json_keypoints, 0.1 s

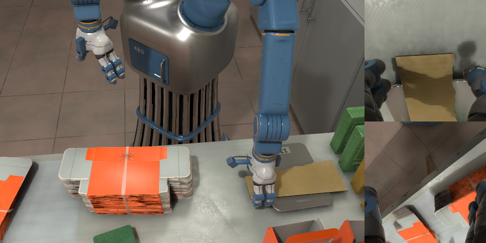R 443 66 252, 0 0 -100, 0 100 0, 115, tips 0 -72 116, 15 70 117, -15 70 117. L 359 554 45, -1 0 -100, -71 -71 0, 94, tips 0 59 116, 15 -58 118, -15 -58 118. Camera 950 752 862, -56 -43 -71, -62 78 1
{"right": {"points": [443.2, 66.0, 371.7, 443.1, -1.3, 251.7, 443.1, 133.3, 251.7], "thumb": [0.0, -71.6, 115.8], "index": [15.2, 70.4, 117.4], "middle": [-15.2, 70.4, 117.4]}, "left": {"points": [360.1, 553.7, 165.0, 318.9, 513.6, 45.2, 399.7, 594.1, 44.8], "thumb": [0.0, 59.0, 116.2], "index": [15.2, -57.6, 117.6], "middle": [-15.2, -57.6, 117.6]}}

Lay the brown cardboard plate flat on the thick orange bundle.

{"right": {"points": [443.0, 66.1, 371.8, 443.0, -1.2, 251.8, 443.0, 133.4, 251.8]}, "left": {"points": [359.0, 554.3, 152.7, 318.2, 514.2, 32.8, 399.0, 594.6, 32.5], "thumb": [0.0, 59.3, 116.1], "index": [15.2, -57.4, 117.9], "middle": [-15.2, -57.4, 117.9]}}
